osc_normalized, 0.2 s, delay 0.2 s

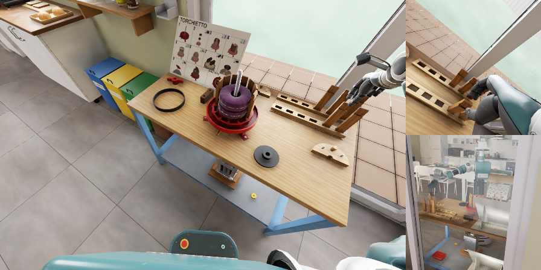R 601 -529 177, 0 1 -100, 87 -50 0, 25, tips 15 26 125, 24 67 125, 6 67 126, -10 40 66, -22 39 60. Base. Camera 126 -1 574, 58 4 -81, 6 -100 0

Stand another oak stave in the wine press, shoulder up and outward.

[-0.002, -0.002, -0.100, 0.000, 0.000, 0.000, 0.85, 0.000, 0.024, 0.001, 0.000, -0.023, 0.001, 0.000, -0.027, 0.001, 0.000, 0.000, 0.000, 0.000, 0.000, 0.000, 0.000, 0.000, 0.000]
